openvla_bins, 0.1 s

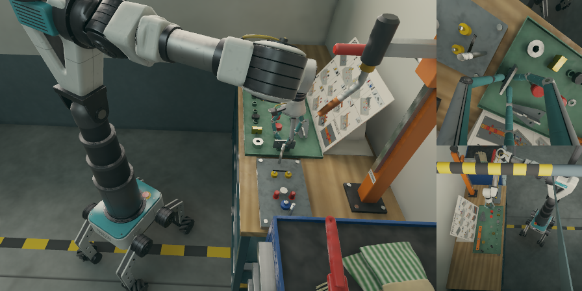R 246 -17 1062, -1 69 72, 3 -72 69, 25, tips 0 -19 199, 15 9 199, -17 10 199. Base. Camera 1583, 2 -69 -72

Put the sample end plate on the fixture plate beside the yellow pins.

128 128 128 128 128 128 21 128 122 130 136 132 131 121 133 130 128 128 128
